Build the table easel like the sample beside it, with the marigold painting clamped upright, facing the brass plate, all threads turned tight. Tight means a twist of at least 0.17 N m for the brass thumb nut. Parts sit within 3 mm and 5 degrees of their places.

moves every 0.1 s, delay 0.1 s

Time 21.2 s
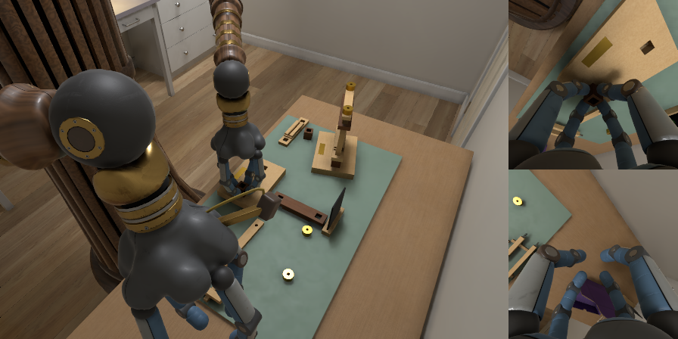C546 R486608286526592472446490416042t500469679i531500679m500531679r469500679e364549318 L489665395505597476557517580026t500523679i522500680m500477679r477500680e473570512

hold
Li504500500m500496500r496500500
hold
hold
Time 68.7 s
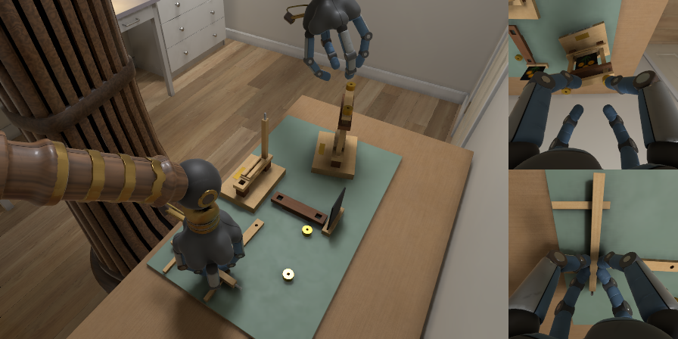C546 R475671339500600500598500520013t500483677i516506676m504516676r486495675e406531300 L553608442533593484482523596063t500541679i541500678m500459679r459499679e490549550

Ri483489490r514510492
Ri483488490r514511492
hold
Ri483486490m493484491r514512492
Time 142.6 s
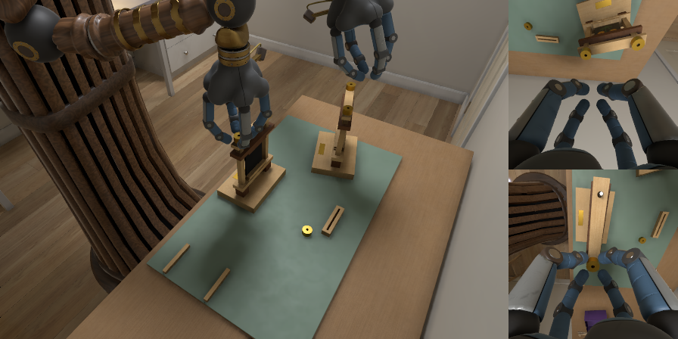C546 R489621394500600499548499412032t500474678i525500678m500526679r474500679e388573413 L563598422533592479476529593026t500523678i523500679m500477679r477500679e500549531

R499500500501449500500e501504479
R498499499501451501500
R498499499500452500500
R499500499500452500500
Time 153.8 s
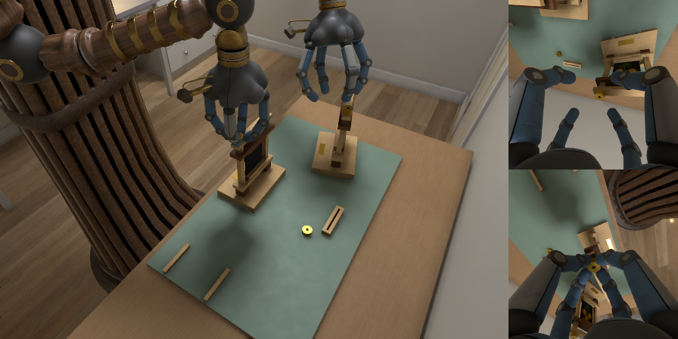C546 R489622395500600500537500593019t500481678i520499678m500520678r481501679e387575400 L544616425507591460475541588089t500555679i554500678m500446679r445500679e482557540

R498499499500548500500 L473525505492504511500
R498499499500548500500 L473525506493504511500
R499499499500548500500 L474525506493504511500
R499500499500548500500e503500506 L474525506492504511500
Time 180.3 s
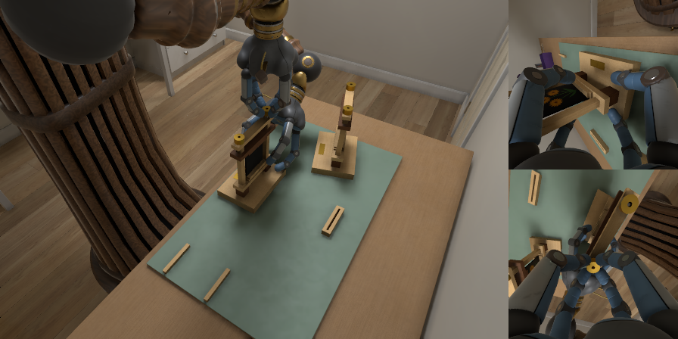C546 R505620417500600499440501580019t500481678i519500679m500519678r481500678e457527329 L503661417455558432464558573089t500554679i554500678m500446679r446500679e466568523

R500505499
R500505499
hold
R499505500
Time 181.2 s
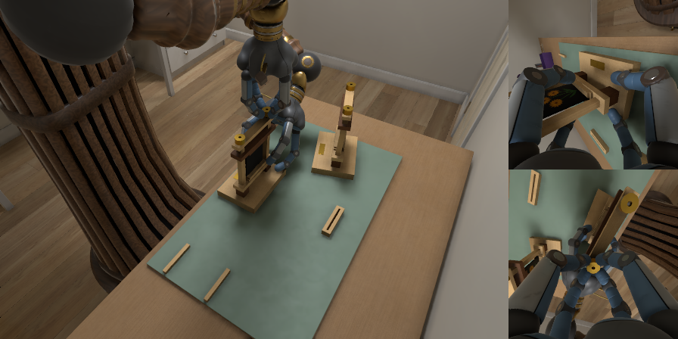C546 R506620417500600499440501580019t500481678i519500679m500519678r481500678e457527329 L503661417455558432464558573089t500554679i554500678m500446679r445500679e466568523

R499498499
R499495500
R499494500
R499495500 Lr469506501
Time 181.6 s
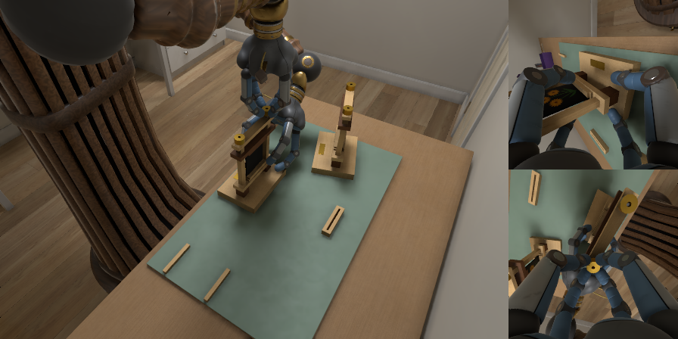C546 R505619417500600499440501580019t500481678i519500679m500519678r481500678e457527328 L503661417455558432464558573089t500554679i554500678m500446679r446500679e466568523

hold
hold
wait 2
R499500499499500500500
R500501499
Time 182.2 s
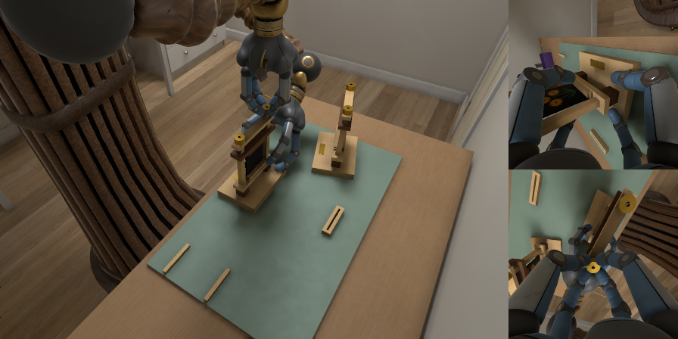C546 R505618417500600498440501580019t500481678i519500679m500519678r481500678e457527329 L503661417455558432464558573089t500554679i554500678m500446679r445500679e466568523

R500502499
R500503499
R499503499
R499504499t500510494r513499493
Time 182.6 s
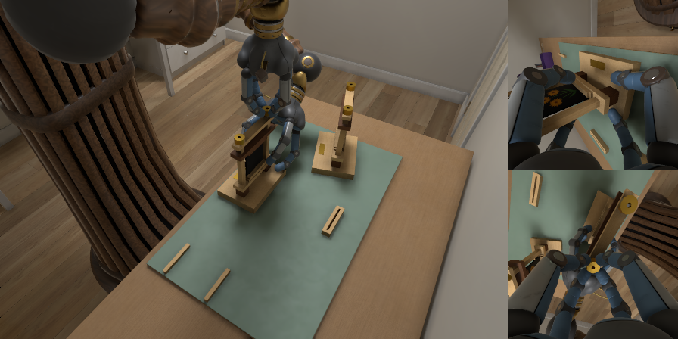C546 R506620417500600498440501580019t500481678i519500679m500519678r481500678e457527329 L503661417455558432464558573089t500554679i554500678m500446679r445500679e466568523

R499505499
R500504500 Lt500509501
R500502500
Re503497501
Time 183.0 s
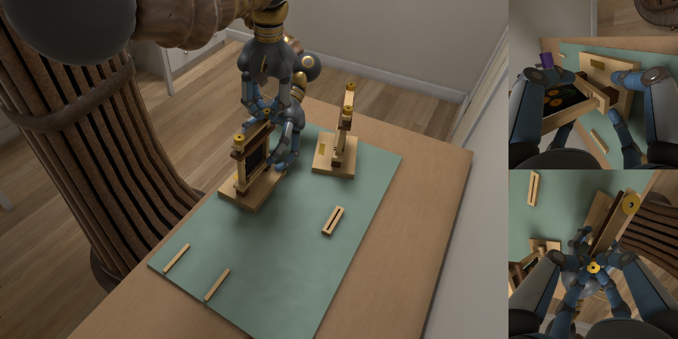C546 R506621417500600498440501580019t500481678i519500679m500519678r481500678e457528329 L503661417455558432464558573089t500554678i554500678m500446679r446500679e466568523

hold
hold
Lt500508502
R499501499500501500500
R499501499500508500500
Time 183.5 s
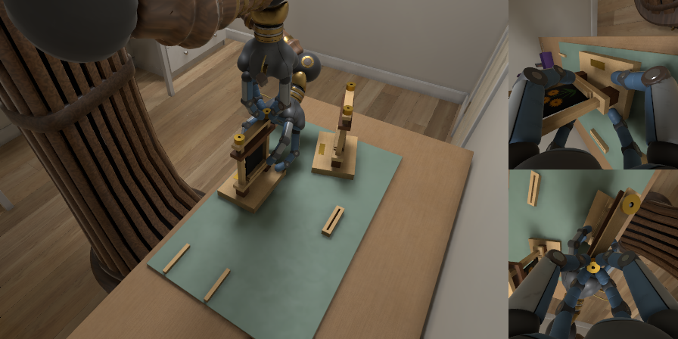C546 R506621417500600498440501580019t500481678i519500679m500519678r481500678e457527329 L503661417455558431463558573089t500554678i554500678m500446679r446500679e466568523

R499500500500517500500
R499500500500531500500
R499501500500543500500
R499500500500548499500
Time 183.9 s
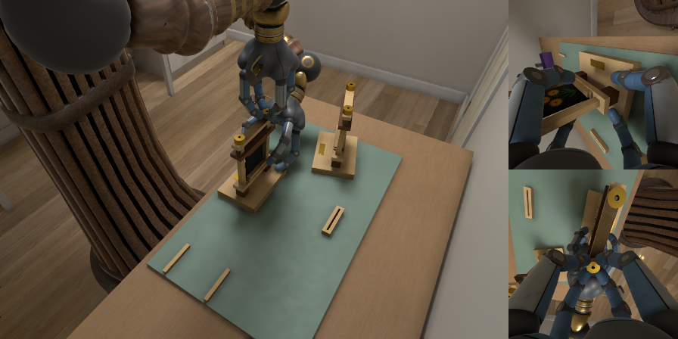C546 R506621417499600499472501596019t500481678i519499679m500519678r481500678e451535331 L503661417455558432463558573089t500554678i554500678m500446679r446500679e466568523

R499500500500549499500
R499500499500550499500e476528515 Lt500508502
R499500499499550500500
R499500500499550500500 Lr468506500
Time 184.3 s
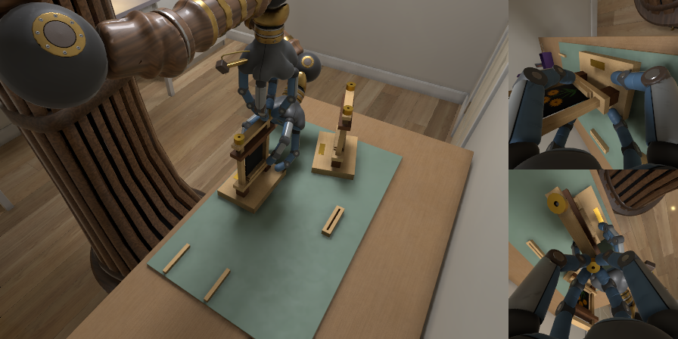C546 R505621417499600500546500589019t500481678i519499679m500519678r481500678e439548337 L503661417455558432464558573089t500554678i554500678m500446679r445500679e466568523

R498500501499550499500
R498500500499550499500e474525525
R499500500499549499500
R499500500499549499500
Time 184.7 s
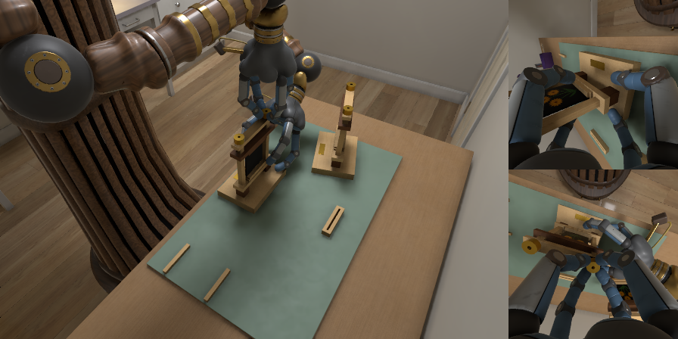C546 R505621417499600500595501531019t500481678i519499679m500519678r481500678e427560349 L503661417455558432464558573089t500554678i554500678m500446679r445500678e466568523

R499500500499550499500e477521532
R498500500499550499500t500510495i485501492r513499494 Lr469506501
R499500500499550499500e481515533
R499500501500550500500
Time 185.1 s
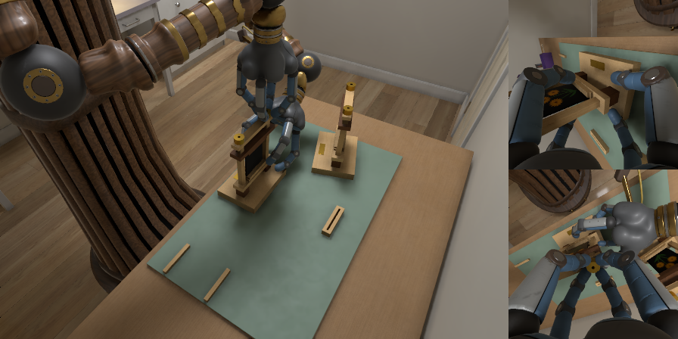C546 R505621417500600500590500456019t500481678i519500679m500519678r481500678e417568364 L503661417455558432464558573089t500554678i554500678m500446679r445500678e466568523

R499500500500549500500e487509528
R498500500499549499500
R499500500499550499500
R498500501500550500500e494504515 Lt500509503r469506502
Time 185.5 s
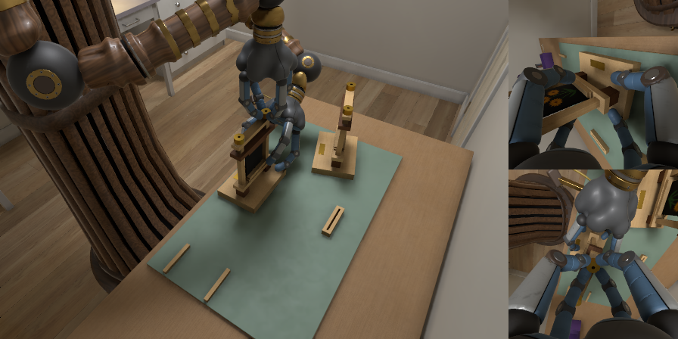C546 R505621417500600500534500406019t500481678i519500679m500519678r481500679e412572376 L503661417455557432464558573089t500554678i554500678m500446679r445500678e466568523

R498500500500549500500
R499500500499549499500
R499500501499546500500t500507496i489500495m500490495r510499495
R499500500500535500500t500503498i496500498m500497498r503500498
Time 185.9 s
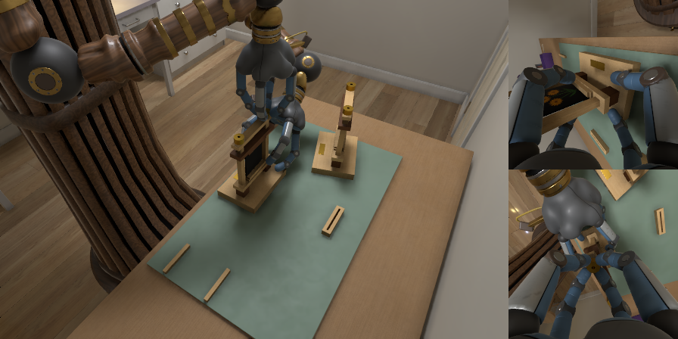C546 R504621418500600500461500408019t500481678i519500679m500519678r481500679e410573381 L503661417455558432464558573088t500553679i554500678m500446679r445500679e467568523

R499500500500523499500t500499500i501500500m500501500r499500500 Lt500510501
R499500500500511499500t500499500i501500500m500501500r499500500
R499500499500503500500t500498500i502500500m500502500r498500500 Lr470506502
Rt500498500i502500500m500502500r498500500
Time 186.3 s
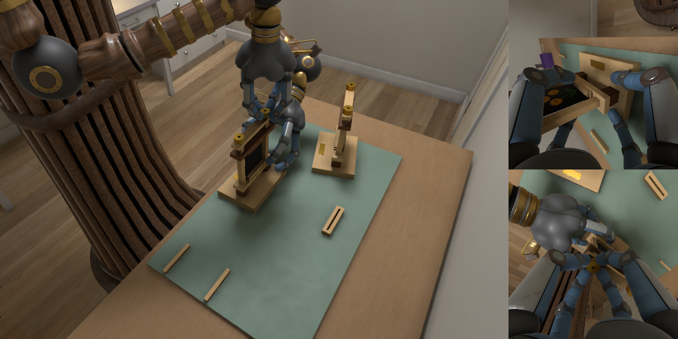C546 R504621418500600500435500424023t500479678i521499679m500521678r479500679e409573382 L503661417455557432464558573089t500554679i554500678m500446679r445500679e466568523

Rt500497500i503500500m500503500r496500500
Rr497500500
Ri503500500m500502500r497500500
R499500499500498500500t500499500m500502500 Lr470506502
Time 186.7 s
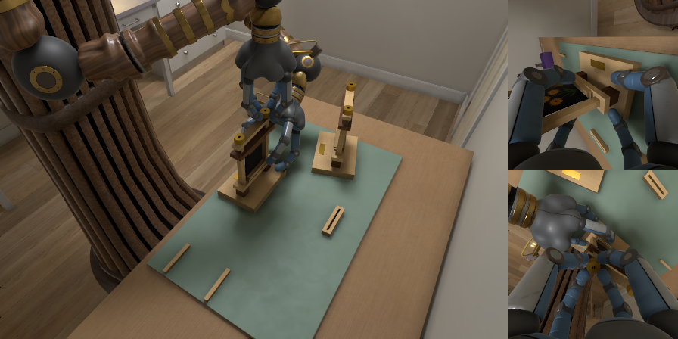C546 R504622418500600500435500424028t500476678i524499679m500524678r476500679e409573382 L503661417455557432463558573089t500554679i554500678m500446679r445500679e466568523

R499500499500491500500
R499500500500481500500t500499501e502499494
R500499500500468500500
R500499499500457500500
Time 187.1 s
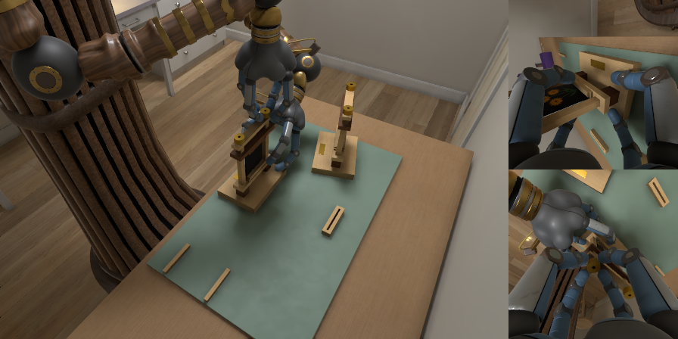C546 R504622418500600500453500412031t500475679i526499679m500525678r475500679e410572380 L503661417455557431463558573089t500554679i554500678m500446679r445500679e466568523

R499500499500451500500i500501500e503498489
R499500499501449500500 Lt500509501r471506501
R499500499501449500500e507497483
R499500500500448500500
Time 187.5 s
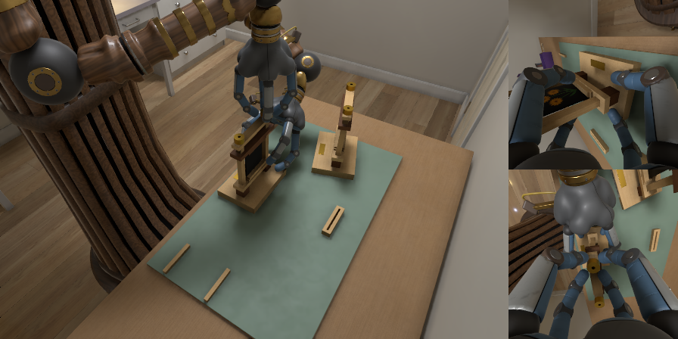C546 R504621418500600500526500403031t500475679i526500679m500525678r475500679e412572375 L503661417455557431463558573089t500554678i554500678m500446679r445500679e466568523

R499499499500447500500e512493474
R499499499500447501500
R500500498500447501500e518487466
R500500499501447500500
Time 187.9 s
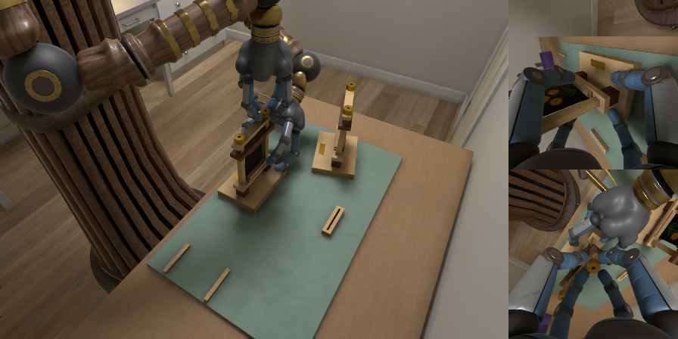C546 R504621418500600499588499453031t500475679i526500679m500525678r475500679e418567362 L503661417455557431463558572089t500554678i554500678m500446679r445500679e466568523

R499499499501448500500e522481462 Lr471507502
R499499500500448501500
R500499499500447501500
R500499500501447501500
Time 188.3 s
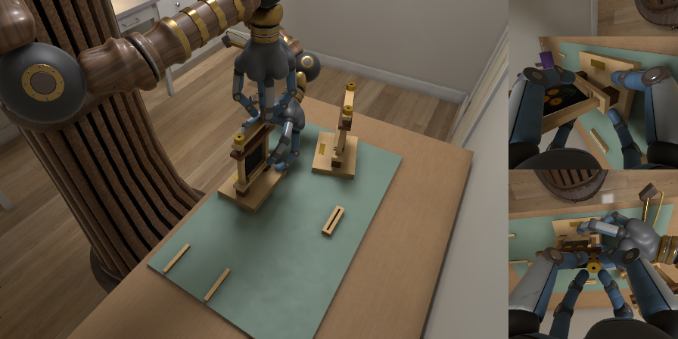C546 R504622418500600499595500532031t500475679i526500679m500525678r475500679e429558347 L503661417456557431463558573089t500554678i554500678m500446679r445500679e466568523

R499499500501447501500e528471470
R499499500501447500500 Lt500508502
R500499500501447500500
R500499500501447501500
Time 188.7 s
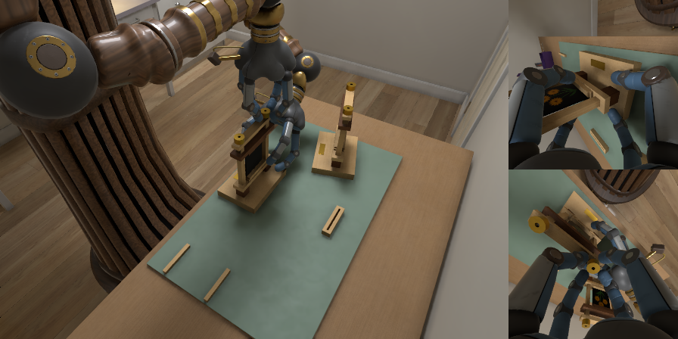C546 R504622418501600499541500591031t500475679i526500679m500525678r475500679e441545335 L503661417456557431463558573089t500554678i554500678m500446679r445500679e466568523

R500499500501447501500
R500499499500448500500e529466485
R499499499500448500500
R499499500500447501500
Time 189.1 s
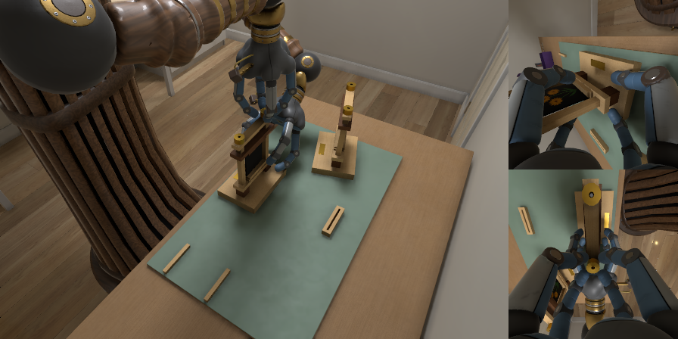C546 R504621417501600499462501593031t500475679i526500679m500525678r475500679e454530329 L503661417455558431463558573089t500554678i554500678m500446679r445500679e466568524

R500499500501447501500
R500499500501447500500
R499499499501447500500
R499499500500447500500
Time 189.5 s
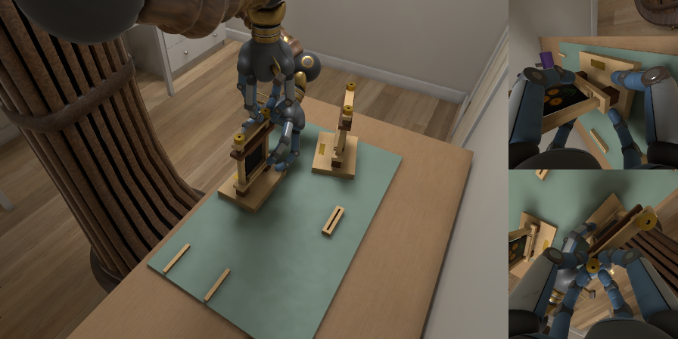C546 R504621418500600500407500536031t500475679i526500679m500525678r475500679e465517328 L503661417455558431463558573089t500554678i554500678m500446679r445500679e466568524

R500499500500448500500e523468504
R499500500500449501500t500502500i498500500m500499501r502500500
R500500499500459501500t500506500i494500500m500496501r505500500 Lt500508502
R500499499501472500500
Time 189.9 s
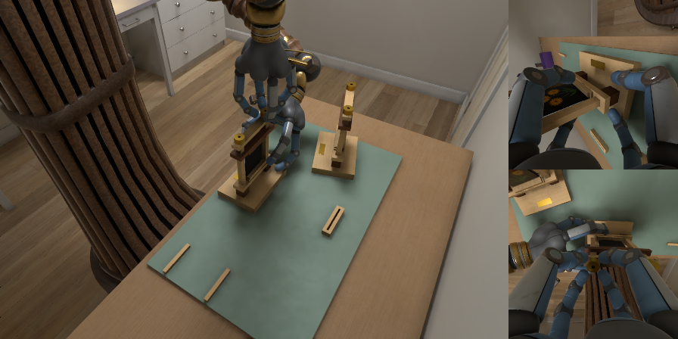C546 R504621418500600499409500460030t500476679i525500679m500525679r475500679e474504330 L503661417455557431463558573089t500554678i554500678m500446679r445500679e466568523

R499499499501485500500t500506500i494500500m500494500r505500500
Rt500506500i494500500m500494500r505500500 Lt500508502r472506501
Rt500502499i497500499m500497499r502500499
Rt500505496i491500495m500491495r508500495
